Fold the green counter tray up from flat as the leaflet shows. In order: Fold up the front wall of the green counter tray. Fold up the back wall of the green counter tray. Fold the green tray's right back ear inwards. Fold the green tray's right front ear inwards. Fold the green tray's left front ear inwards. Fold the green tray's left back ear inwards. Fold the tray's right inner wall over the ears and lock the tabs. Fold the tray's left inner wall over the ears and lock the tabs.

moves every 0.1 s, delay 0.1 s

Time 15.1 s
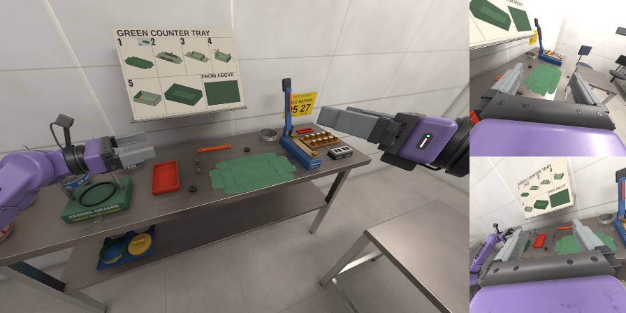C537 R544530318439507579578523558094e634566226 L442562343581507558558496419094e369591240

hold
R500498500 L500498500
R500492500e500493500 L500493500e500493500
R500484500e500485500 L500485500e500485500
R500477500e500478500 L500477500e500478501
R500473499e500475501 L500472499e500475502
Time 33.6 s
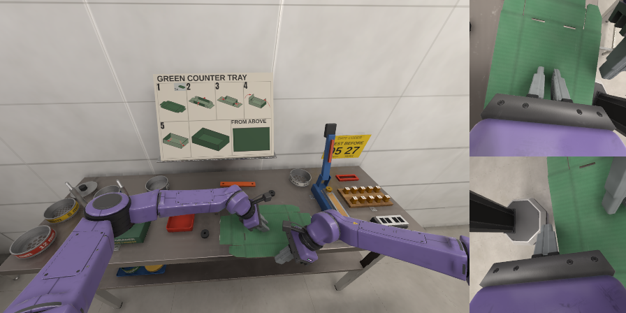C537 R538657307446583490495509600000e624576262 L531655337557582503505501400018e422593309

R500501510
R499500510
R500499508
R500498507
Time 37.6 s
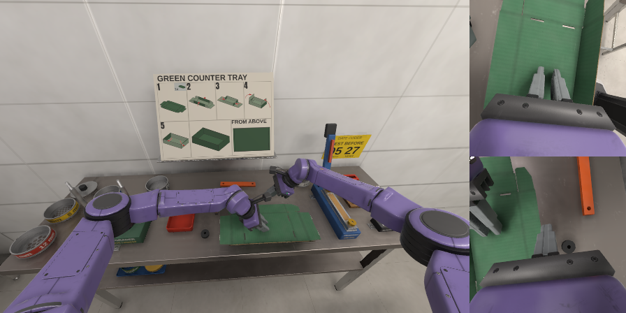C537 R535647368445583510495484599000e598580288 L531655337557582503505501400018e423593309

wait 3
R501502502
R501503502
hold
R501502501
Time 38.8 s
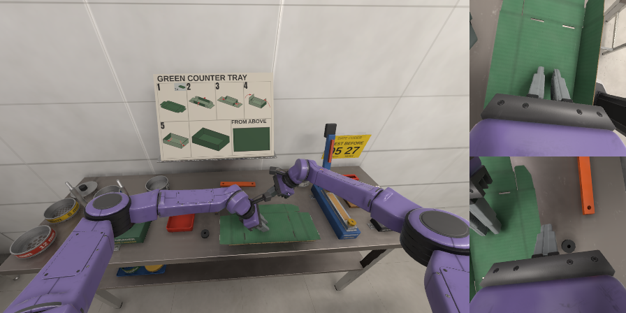C537 R535650368445583510495484599000e597582289 L531655337557582503505501400018e423593309

R500519502
R500509499
R500504495
R501502493
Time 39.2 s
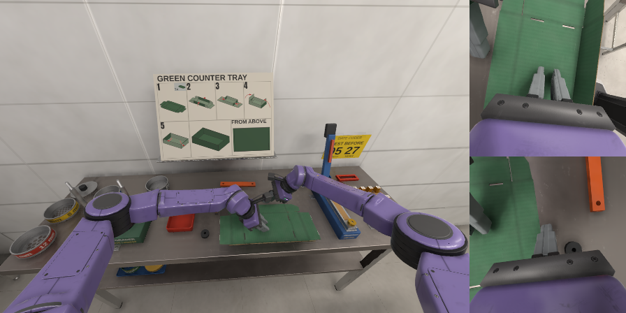C537 R534656368445583510494484598000e596584289 L531655337557582503504501400018e422593309

R501502493
R501501495
R501500496
R501497497
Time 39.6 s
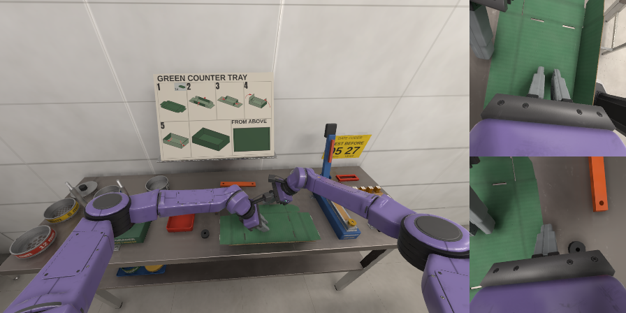C537 R535656366445583511494483598000e599584287 L531655336557582503504500400018e423593309

R501495497
R501493497497500501500
R500492497495500502500
R500491496492499503500
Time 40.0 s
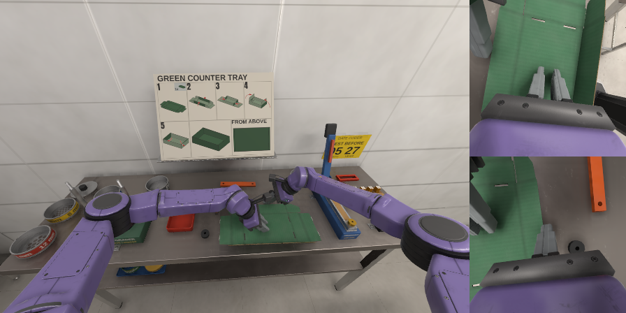C537 R535653365445583511494483598000e599583287 L531655336557582502504500400018e423593309

R500489494489499503500
R501489493488499504500
R501490491488500504500
R501493488492500504500
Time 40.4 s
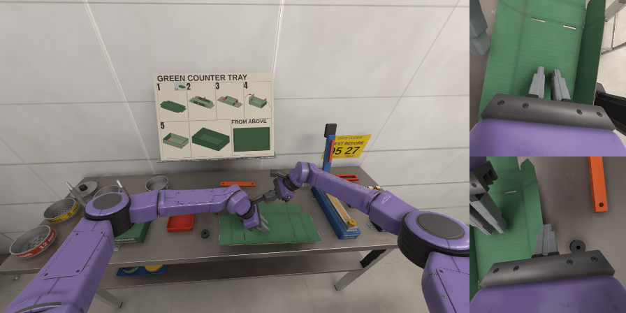C537 R535649364442581501494494600000e597582288 L531655336557582503504500400018e423593309

R501495484495500504500
R502498480497499504500
R502501477498499504500
R502506477498499504500e519499487
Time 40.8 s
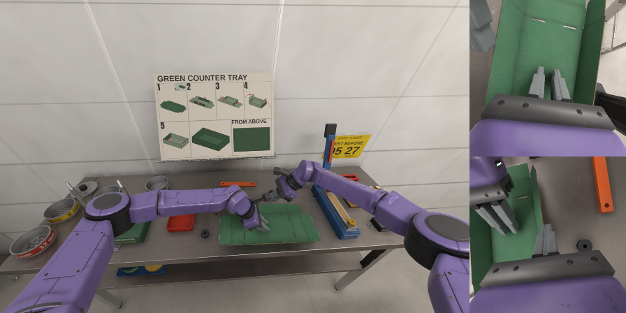C537 R535646358438578497494499600000e603581285 L531655337557582503504500400018e423593309

R502508479499500504500
R502511482499500503500
R502513485499500503500
R502511491
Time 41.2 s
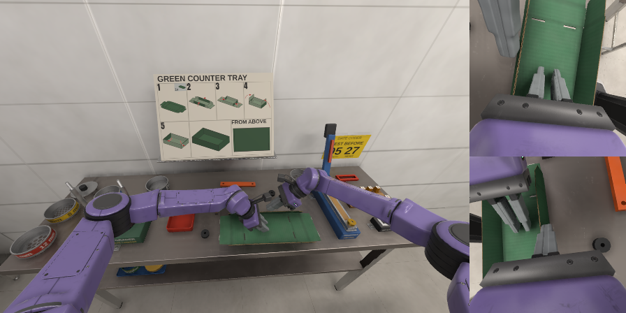C537 R536648351434575497495499600000e609582281 L531656337557582503504501400018e423593309

R501506497
R501496505499500499500
R501487510499500498500
R500477515
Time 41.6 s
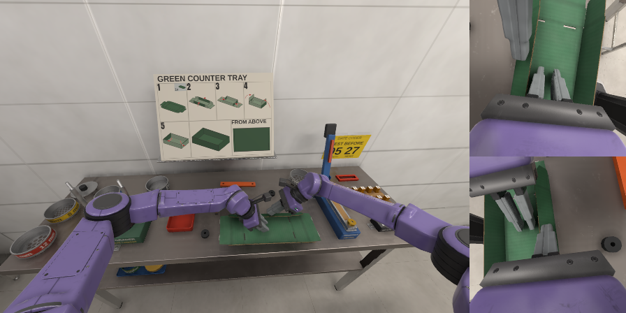C537 R536649350434575497495499600000e608582281 L531655337557582503504500400018e423593309

R503472517500500498500
R520473519500502495500
R539480520500504491500
R555489521500505489500
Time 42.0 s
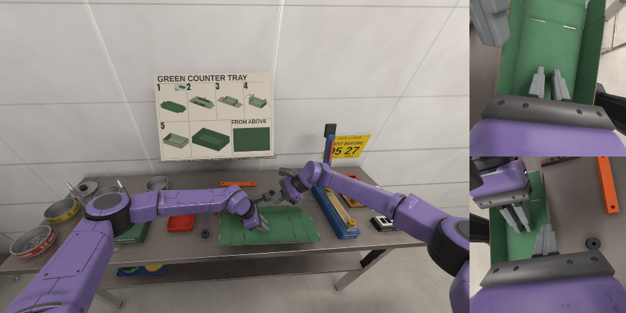C537 R540639355437578498496500600000e607576282 L531655337557582503504500400018e423593309

R561498522501506488500
R561509522501506488500
R555516521501506488500
R537514515
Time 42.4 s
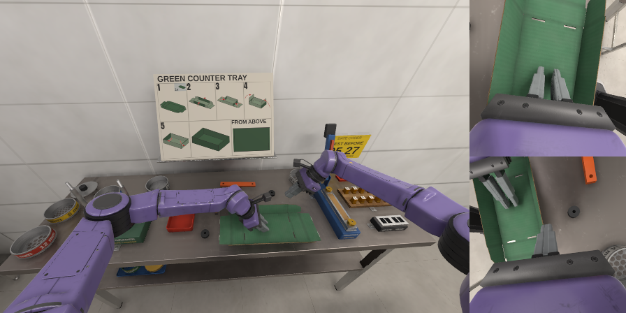C537 R561638363449586503503498600000e607574282 L531655337556582503504500400018e423593309

R517509508500502496500
R504504503
hold
hold
